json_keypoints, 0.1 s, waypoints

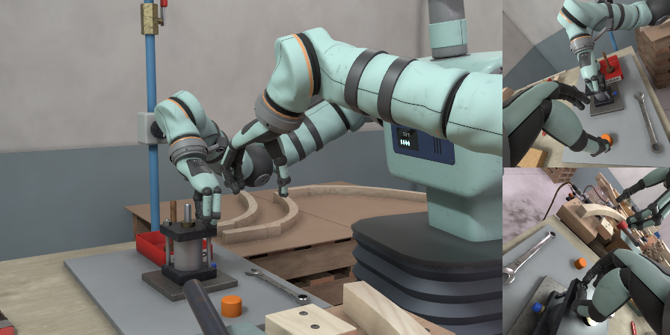R 502 -1 111, 0 0 -100, -10 99 0, 4, tips 14 25 90, 15 47 92, 6 36 61. L 457 131 200, -19 -17 -97, -66 75 0, 60, tips 12 -3 104, 20 -76 105, 5 -75 105. Base. Camera 705 865 346, -30 -94 -15, -95 31 0
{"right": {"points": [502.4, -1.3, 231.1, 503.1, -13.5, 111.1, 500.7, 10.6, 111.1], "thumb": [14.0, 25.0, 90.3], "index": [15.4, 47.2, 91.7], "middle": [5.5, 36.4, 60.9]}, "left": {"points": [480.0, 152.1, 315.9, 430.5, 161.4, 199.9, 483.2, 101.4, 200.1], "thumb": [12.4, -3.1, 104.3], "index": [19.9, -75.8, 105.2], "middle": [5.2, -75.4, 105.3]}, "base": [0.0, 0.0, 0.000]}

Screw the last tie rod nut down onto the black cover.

{"right": {"points": [502.7, -2.0, 230.8, 500.2, -11.9, 110.8, 503.9, 7.7, 110.8], "thumb": [14.4, 29.2, 88.7], "index": [15.7, 43.6, 89.5], "middle": [5.5, 36.4, 57.9]}, "left": {"points": [479.2, 151.2, 316.4, 430.3, 160.8, 200.1, 482.9, 100.6, 200.5], "thumb": [12.4, -2.9, 104.7], "index": [19.9, -75.2, 105.4]}, "base": [-0.3, -0.2, 0.000]}
